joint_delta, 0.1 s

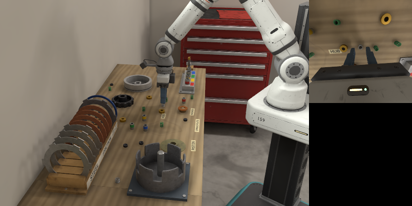R joints 58 31 112 0 36 -1, 321 -416 37, 0 0 -100, -84 -54 0, 30. Torso joints 502. Base. Camera 1360 407 666, -69 -58 -44, -64 76 0

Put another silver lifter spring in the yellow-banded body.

R501518502500479499500 B500500500
